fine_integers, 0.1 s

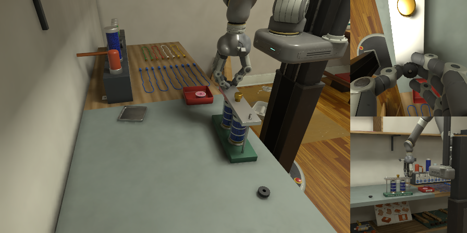R 409 208 189, -1 0 -100, 97 -23 -1, 25, tips 0 -22 175, 30 13 175, 0 26 179, -30 13 176. Base. Camera 781 907 548, -19 -81 -56, -97 23 -1
40882,20753,18936,-24562,-19518,91,2515,0,-2224,17526,3034,1298,17544,0,2621,17853,-3035,1299,17568,0,0,0

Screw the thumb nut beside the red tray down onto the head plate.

41126,20857,18930,-28382,-13533,11,1038,0,-1181,17128,3034,1407,17542,0,1370,17507,-3034,1320,17549,0,2,2
